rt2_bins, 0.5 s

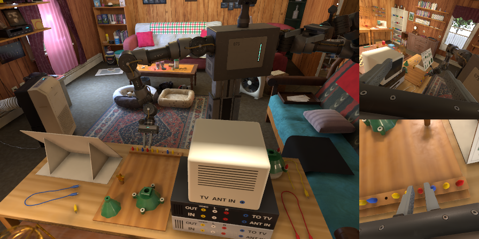R 261 -598 821, 59 -21 -78, -33 -94 0, 21. L 382 98 1391, 12 -98 -14, -99 -12 0, 110. Camera 1217 -547 1600, -83 13 -54, 17 98 -3

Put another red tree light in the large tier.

0 129 128 115 128 128 128 205 128 128 128 128 128 128 0
